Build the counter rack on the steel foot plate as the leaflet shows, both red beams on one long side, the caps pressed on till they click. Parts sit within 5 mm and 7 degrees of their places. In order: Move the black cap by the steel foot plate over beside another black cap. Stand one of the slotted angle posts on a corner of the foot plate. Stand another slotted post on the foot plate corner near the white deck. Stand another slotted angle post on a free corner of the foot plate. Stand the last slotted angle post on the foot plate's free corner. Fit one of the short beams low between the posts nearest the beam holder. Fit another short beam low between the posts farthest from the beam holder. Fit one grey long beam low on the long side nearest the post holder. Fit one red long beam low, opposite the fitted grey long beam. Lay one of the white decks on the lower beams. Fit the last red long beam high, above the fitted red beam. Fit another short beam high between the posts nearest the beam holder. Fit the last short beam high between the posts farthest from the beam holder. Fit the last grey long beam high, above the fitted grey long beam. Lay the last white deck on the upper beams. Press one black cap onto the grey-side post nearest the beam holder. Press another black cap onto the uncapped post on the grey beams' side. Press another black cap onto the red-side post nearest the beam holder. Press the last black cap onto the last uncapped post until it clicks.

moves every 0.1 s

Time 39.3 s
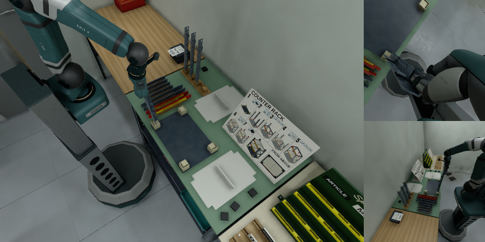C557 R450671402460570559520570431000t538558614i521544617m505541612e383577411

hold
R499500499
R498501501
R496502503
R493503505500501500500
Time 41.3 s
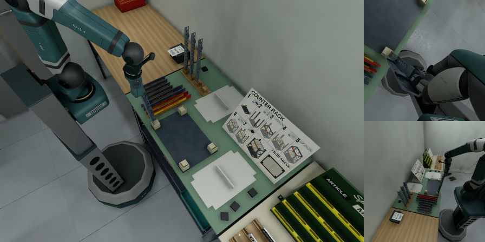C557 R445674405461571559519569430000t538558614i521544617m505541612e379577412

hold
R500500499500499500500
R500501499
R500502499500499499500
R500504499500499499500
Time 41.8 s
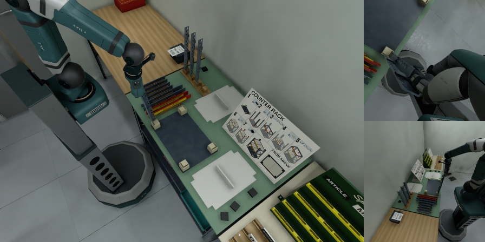C557 R445675405460571559520569430000t538558614i521544617m505541612e380577412

R500505499
R500505499
R500505499
R500502499
hold
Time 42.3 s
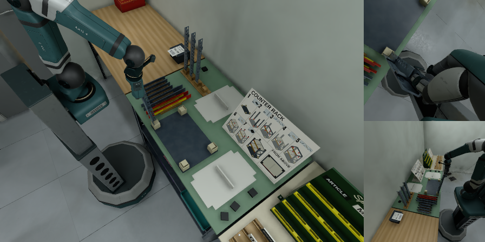C557 R445677405460571558520569431000t538558614i521544617m505541612e381577411

hold
hold
R503499503
R507499507
R510500511499500500500
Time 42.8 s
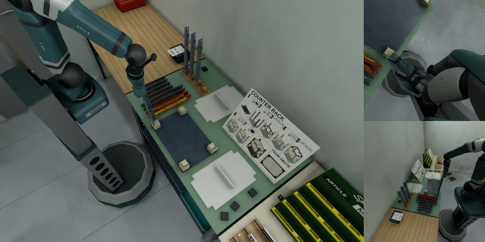C557 R447677408460571558520568430000t538558614i521544617m505541612e382577411

R512500512
R512502511
R511504507500499499500
R506508502
R502511497501500498500
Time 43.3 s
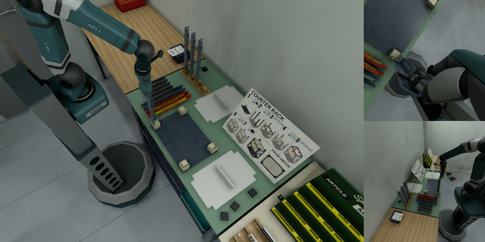C557 R452680414458571556520567429000t538559614i521544617m505541612e388578411

R500513494
R499513493
R500511493
R500509494
hold
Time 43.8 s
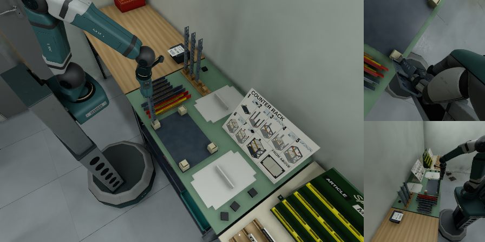C557 R452686414459572556520567429000t538558614i521543617m505541612e391578411

R499502495
hold
hold
R500501494t495501501i500499500
Rt514496499
Rt514495499i499499499
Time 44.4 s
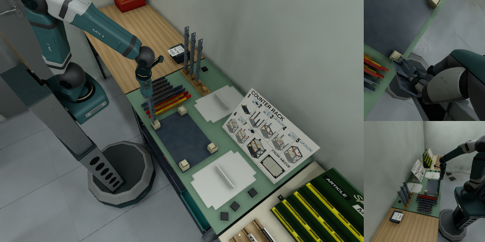C557 R452686414459572556520567429000t541556615i521542617m505541612e391578411

Rt513496498
R499501497500500501500t508499497
Rt505502497
R500500500t499503499
Rt496502501i500499500
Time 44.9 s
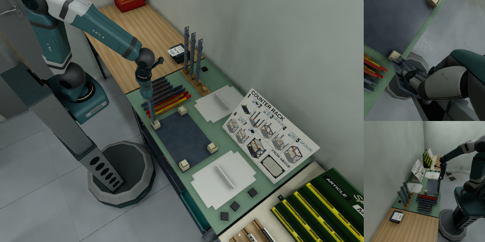C557 R452687413459572557520568429000t555555611i520541615m505541612e392578410

Rt495500502
Rt497500501
hold
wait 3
R500500501
hold
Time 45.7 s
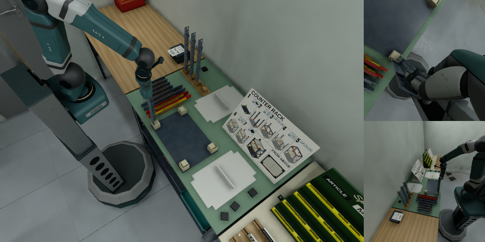C557 R452687413459572556520567429000t551555613i520540615m505541612e392578410

hold
hold
R500493500
R500484500
R500475500i500499499
R502469502
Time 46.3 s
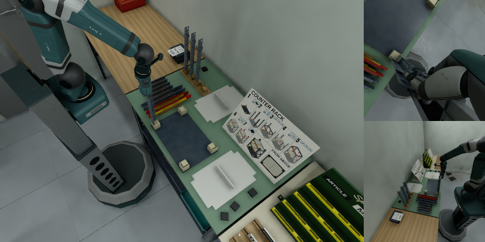C557 R452681413459572556520567429000t551555613i520540615m505541612e388578411

R509469511499500499500t499500501i500499500
R519472522498499498500
R530481535498499498500t499499501
R538490545497499497500
R542498550498500497500
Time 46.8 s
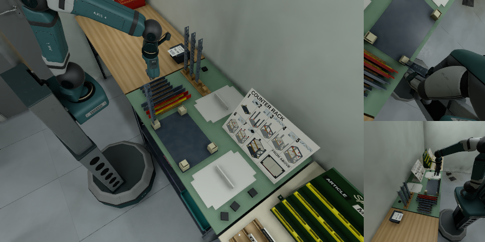C557 R463669428461575553523564427000t549555614i520539615m505541612e391578413

R543502551498500496500
R543505551499500496500
R544506551500500495500
R545506551500500495500
R544506551500500495500
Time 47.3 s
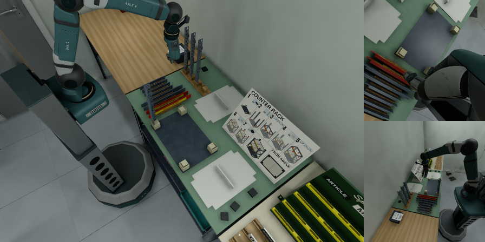C557 R485671456466579552528561426000t549554614i520539615m505541612e411585423

R544506552501500495500
R544506553501500495500
R544507552501500496500
R543507551501500496500
R540507547502500496500
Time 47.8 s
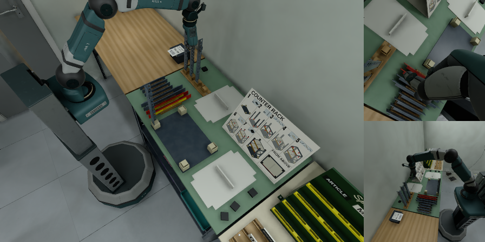C557 R507674484470580552533560427000t549554614i520539615m505541612e430601438

R535507541502500496500
R525505529
R516503518501500498500
R508502508
hold
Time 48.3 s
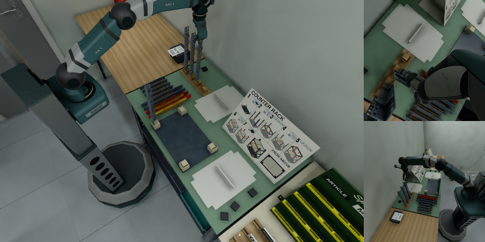C557 R518676499473580554535560428000t549554614i520539615m505541612e440616447

hold
hold
hold
R500503499
R500508499
R500513500
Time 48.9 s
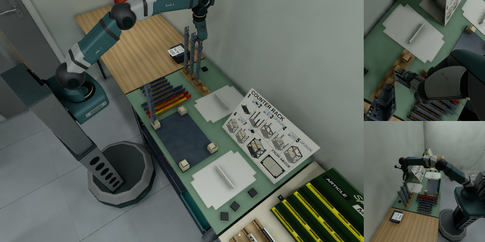C557 R518677498473580554535560428000t549554614i520539615m505541612e440616446

R500518500
R501520500
R500520500
R500516500
R500511500
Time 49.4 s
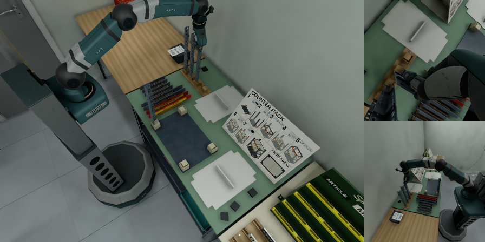C557 R518687499473580554535560428000t549554614i520539615m505541612e441617447

hold
R500501500
hold
hold
Rt481506500
Rt480506500
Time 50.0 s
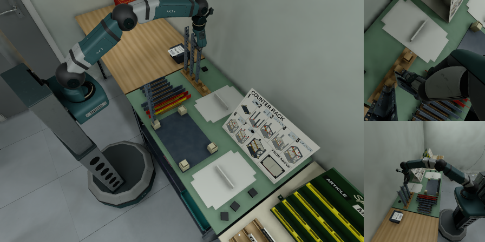C557 R518688499473580554535560428000t541556615i520539615m505541612e441618447

Rt481507499
Rt481509496
Rt476511494
Rt474512494i500499499
R501501500
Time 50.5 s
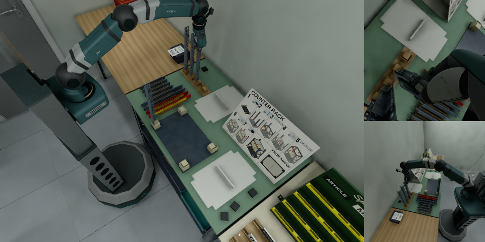C557 R518688498472580553534560428000t538558614i520540615m505541612e442618447

Rt479509497
Rt480509497
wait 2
R502498501
R502495501
R502488501
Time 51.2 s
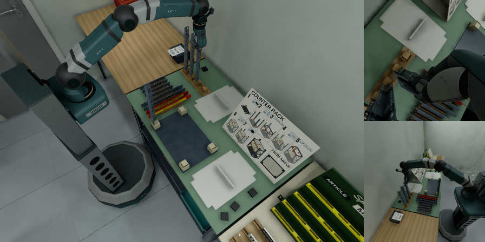C557 R518687498471580553534560428000t538558615i520541616m505542612e442619447

R501481501
R501477500
R501475499
R501475496502499497500
R500478491502498497500
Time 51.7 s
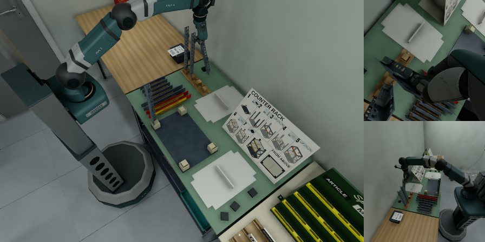C557 R518676498473580554536560429000t537558615i520542617m505542612e441616446

R497482480501495498500
R495485468501492498500
R494486456501489497500
R492488445501486497500
R490489439500484497500
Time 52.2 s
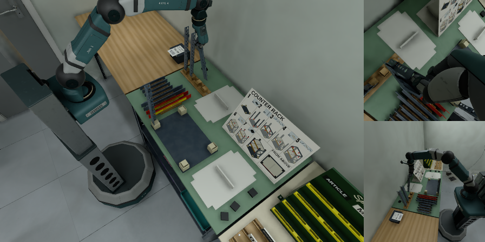C557 R515669476466580549550559437000t536559615i520542617m505542612e434603436

R490490436500483497500
R490491435499483497500
R490491434499483497500
R490492434499483497500
R490492434498482497500
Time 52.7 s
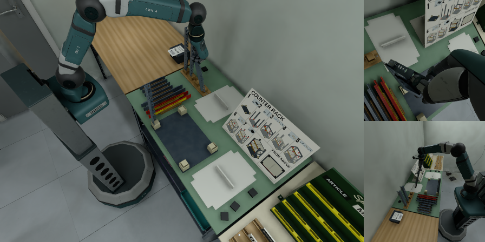C557 R510665441457583535570556455000t536559615i520542617m505542612e425592420

R490493435498482497500
R490493435497483497500
R490494435497483497500
R489495435497482498500
R489497436496482498500
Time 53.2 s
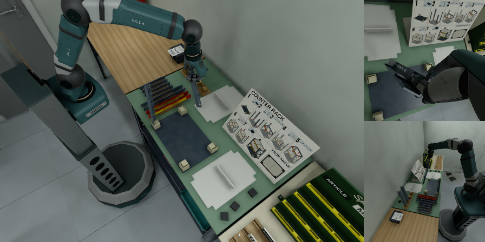C557 R505663406452586516583551477000t536559615i520542617m505542612e418588409

R490500436496481498500
R490503436496481499500
R489506435496482499500
R489506436495482499500
R489506436495482499500
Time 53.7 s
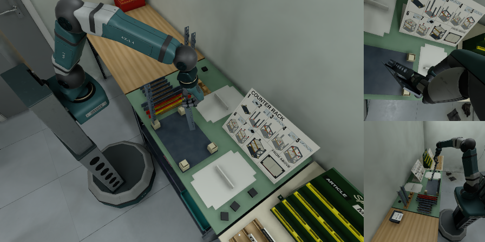C557 R500665371452588493588548501000t536559615i520542617m505542612e417588400

R489505436495482499500
R490505438495483499500
R490504442495485500500
R491503449495486500500
R493503460496489500500
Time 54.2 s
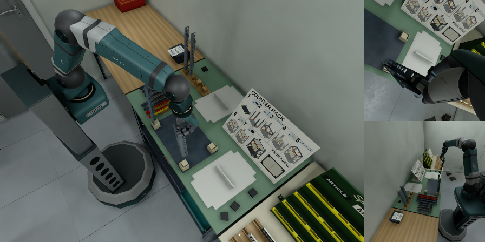C557 R496668340457586472585549521000t536559615i520542617m505542612e419591389

R496503471497492500500
R498506482498495500500
R499507491499497500500
R499507497
R500506500
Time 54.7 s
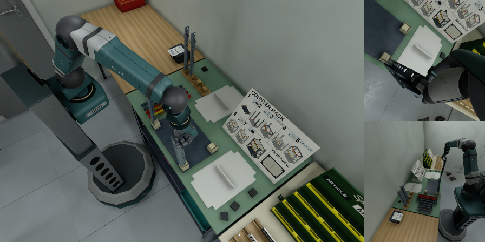C557 R495672332459585467583549525000t536559615i520542617m505542612e420593385

hold
hold
hold
hold
hold
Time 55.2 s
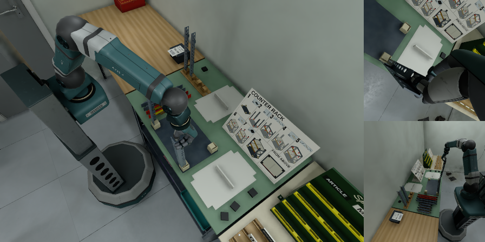C557 R495672332459585467583549525000t536559615i520542617m505542612e420594385

hold
R500499502
hold
hold
hold
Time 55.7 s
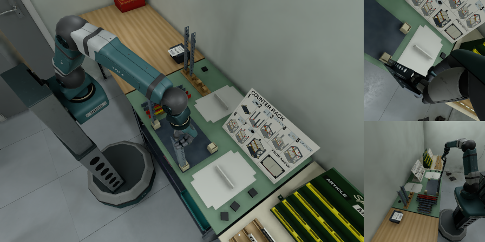C557 R495672333459585467583549525000t536559615i520542617m505542612e420593385

R501499502
R502500502
R504502503
R505503503501499500500
R506503503
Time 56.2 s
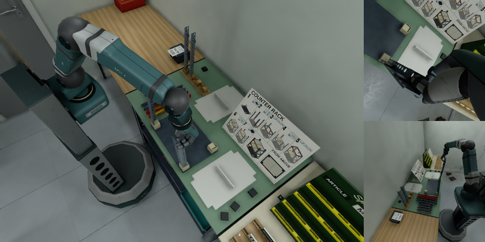C557 R496674333459585467583550526000t536559615i520542617m505542612e421594385

R506503504500499500500
hold
R503500502
hold
hold
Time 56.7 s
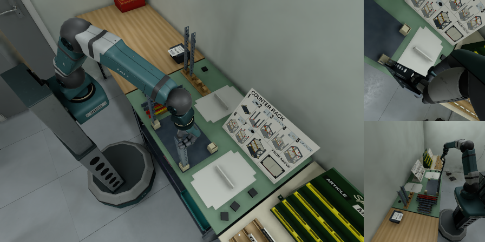C557 R498675334460585467583549527000t536559615i520542617m505542612e422595385

hold
R500499502
hold
R500500501
R500501500
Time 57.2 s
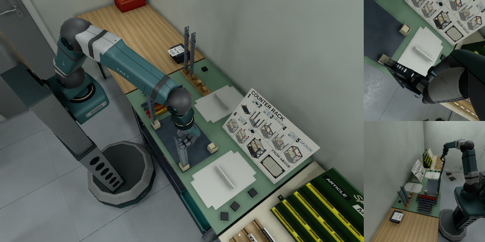C557 R498675334460585467583549527000t536559615i520542617m505542612e422595385

R499503500
R499504501
R500504501
R500504501
R500504501
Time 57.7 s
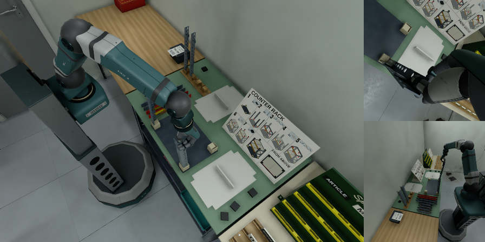C557 R497678334460585467583549527000t536559615i520542617m505542612e422595385

hold
hold
hold
R503499506
R506499511501500500500
R509500516
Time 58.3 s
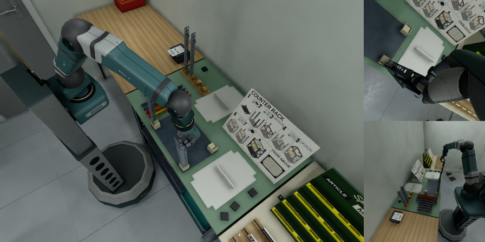C557 R498678335460585467583549527000t536559615i520542617m505542612e423595385

R510500518501500499500
R511501519
R510503518
R507508513502500500500
R504512508
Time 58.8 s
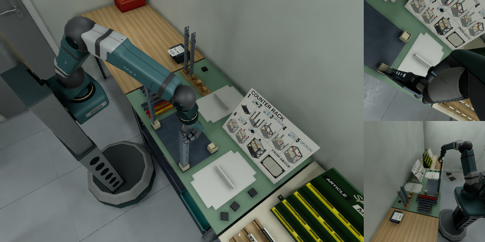C557 R502680342461586467583548527000t537559615i520541616m505541612e425596387

R502513505
R502513505
R502512506
R502510505
R502506505
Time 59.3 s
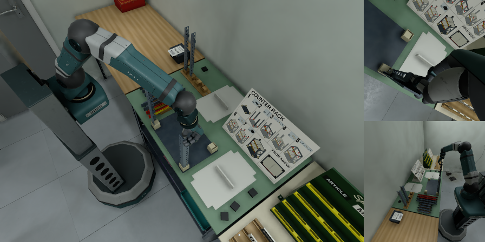C557 R502687342461586467583548527000t537559615i520541616m505541612e426597387

hold
hold
hold
Rt495497503i500498498
Rt516485504
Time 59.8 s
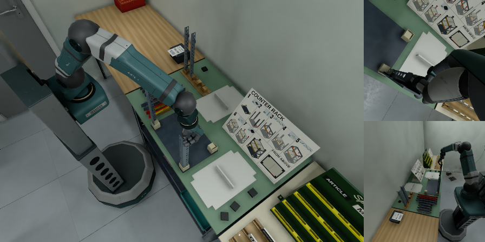C557 R502687343461586467583548527000t539557615i520541615m505541612e426597387

Rt517478505
Rt517476503
R500500502500500500500t514491497
R500499502t511502494
Rt509506493i500501500
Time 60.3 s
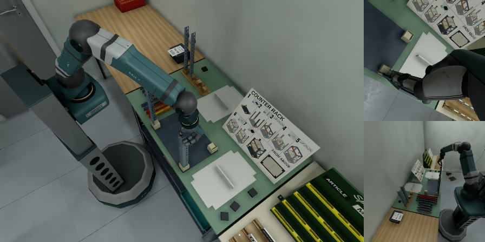C557 R503688343460586468583548527000t563541615i520539614m505541612e427597387

R499500501t503503497
Rt495499502
Rt492497505
Rt493498504
Rt496499502
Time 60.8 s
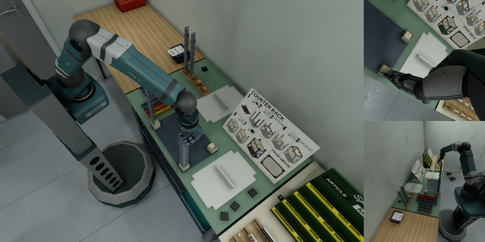C557 R503688343460586468583548527000t558541617i520538613m505541612e427597387

Ri500501500
Rt497499501
Rt496498501
hold
Rt498498501
R499500499t501497500
Rt504497499
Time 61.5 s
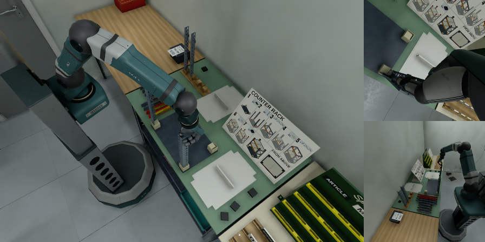C557 R503688343460586468583548527000t555541617i520538612m505541612e427597387

Rt507497498
Rt505497499
Rt504497499
Rt501498500
Rt498497502
Rt494497503
Rt494495502i500501500
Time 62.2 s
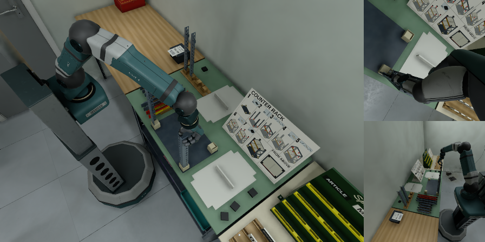C557 R503688343460586468583549527000t559539616i520538612m505541612e427597387

Rt493493502i500499500
Rt495490502i500499500
Rt497487502i500500501
R499499500t500485503i500501500
Rt503483503i500503500
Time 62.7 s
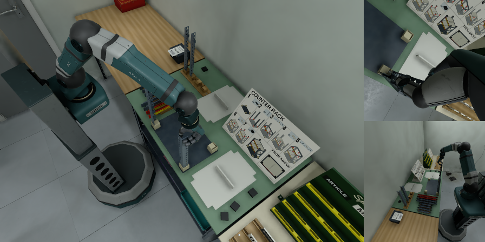C557 R503688343460586468583548527000t555537615i520537612m505541612e427598387

hold
Rt504502501i500501501
Rt503505501
Rt502506501m500499499
Rt500504501
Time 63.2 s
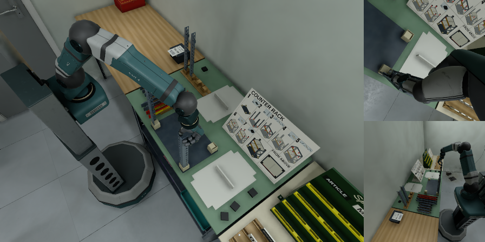C557 R503687343460586468583549527000t560539616i520537612m505542612e427598387

Rt497500501
Rt496497500i500501500
Rt498496500i500502500
Rt498493499
R500500501t499490500
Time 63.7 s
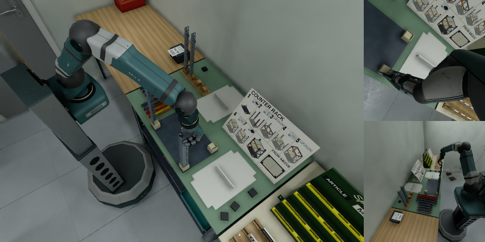C557 R503688343460586468583548527000t557540615i520539612m505541612e427598387

Rt499488500i500499500
Rt501486501
Rt502486503
Rt502494503
Rt501487503i500501502
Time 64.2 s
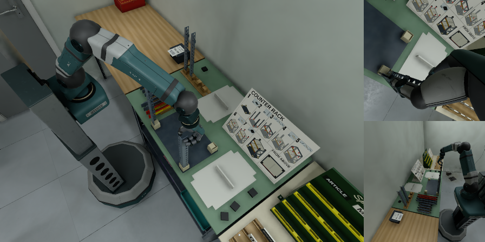C557 R503687343460586468583548527000t559532615i520538612m505541612e427598387

Rt500487502
Rt498487501i500501501
Rt497487500
Rt495489500
Rt495490500
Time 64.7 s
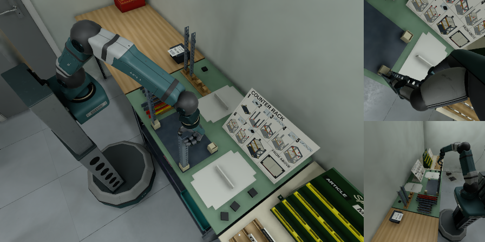C557 R504688343460586468583549527000t557532613i520539614m505541612e427598387

Rt496489502
Rt498489505
Rt500488507
Rt503489505
Rt505490502
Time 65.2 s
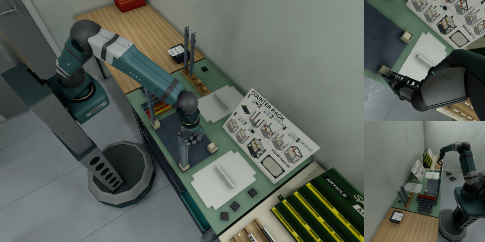C557 R504687343460586468583549526000t558531614i520539614m505541612e427598387

Rt505491500
Rt505490500
Rt504485501
Rt501482502
Rt495481503
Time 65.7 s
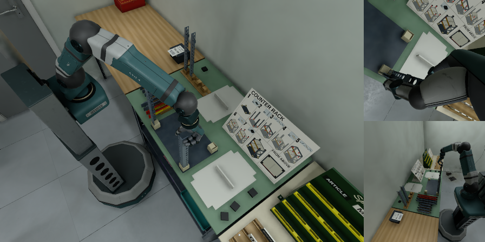C557 R503688343460586468583549527006t565520614i520540614m505541612e427598387

Rt492495502
Rt496508500
Rt499513499
Rt501512499i500500501
Rt501509499
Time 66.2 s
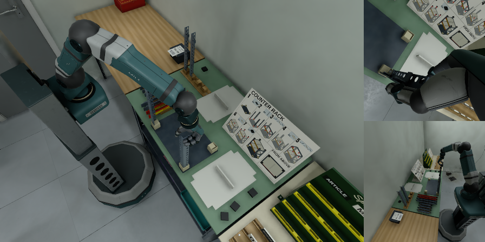C557 R503688343461586468583548527002t559523615i520540614m505541612e427597387

Rt501508498
Rt501509497i500500499
hold
Rt501505498i500499498
Rt500501499i500499498
Rt497499501i500498498
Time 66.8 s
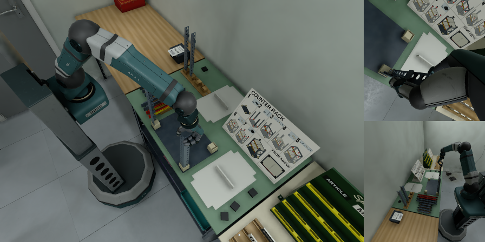C557 R503688343461586467583548527000t561530613i520540613m505541612e427597387

Rt494496503
Rt492495503i500499500
Rt494495502i500499501
Rt499499501i500500503
Rt503502499i500501503
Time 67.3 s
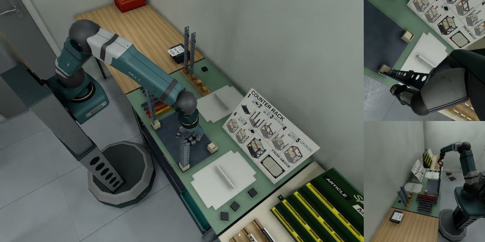C557 R503688343461586468583548527000t553525616i520539614m505541612e427597387

Rt504503499i500502503
Ri501502501
Rt502501499i501502498
Ri501503498
Ri500502498
